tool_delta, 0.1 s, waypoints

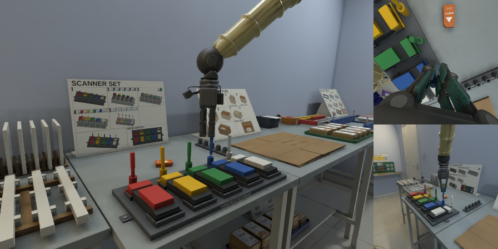R 74 162 733, 0 100 0, 13 0 99, 11. Base. Camera 297, 0 19 98, 100 -2 0

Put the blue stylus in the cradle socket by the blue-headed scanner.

R500500507500500501489 B500500500
